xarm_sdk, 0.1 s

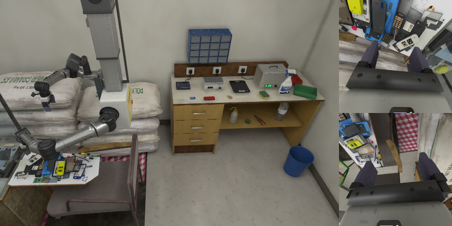R 518 -41 1067, 0 0 -100, 0 -100 0, 94. L 606 246 885, -1 0 -100, 98 19 0, 70. Base. Camera -300 1356 2156, -5 -75 -66, -100 6 0
right.set_servo_cartesian([517.8, -41.0, 1067.4, 179.9, 0.0, 0.0])
right.set_gripper_position(850)
left.set_servo_cartesian([605.8, 245.5, 884.7, -179.7, -0.2, 101.1])
left.set_gripper_position(633)
base.move(0.0, 0.0, 0.0)

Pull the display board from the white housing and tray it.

right.set_servo_cartesian([517.7, -41.1, 1067.6, 180.0, 0.0, 0.0])
left.set_servo_cartesian([639.1, 233.4, 850.7, -179.7, -0.2, 87.1])
